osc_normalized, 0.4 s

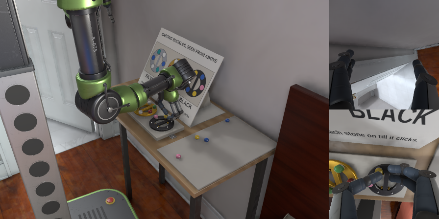R 388 -52 32, 1 1 -100, 30 -95 -1, 11, tips 0 -12 125, 12 16 131, -12 16 131. L 451 762 259, 42 63 -66, -16 -66 -73, 126, tips 0 75 145, 12 -74 147, -12 -74 147. Base. Camera -102 -991 749, 38 75 -54, 89 -45 -1

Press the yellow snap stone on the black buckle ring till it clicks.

[0.013, -0.020, 0.099, 0.000, 0.000, 0.000, 0.48, 0.000, -0.063, 0.012, 0.000, 0.022, 0.001, 0.000, 0.018, 0.000, 0.004, -0.003, 0.000, 0.000, 0.000, 0.000, -1.00, 0.000, 0.000, 0.000, 0.000, 0.000, 0.000, 0.000, 0.000, 0.000, 0.000, 0.000, 0.000]
